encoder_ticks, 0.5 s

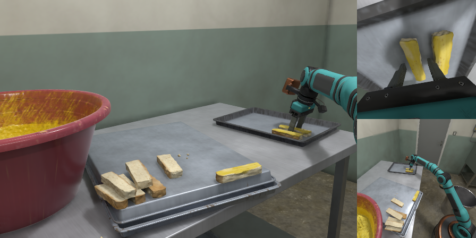R joints -1 44 48 12 77 -49, 1098 73 25, 18 21 -96, -75 66 0, 56. Camera -231 387 442, 95 12 -27, 12 -99 -3
2031,2546,2593,2187,2928,1495,56

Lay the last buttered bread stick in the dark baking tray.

2019,2509,2555,2180,3025,1448,56
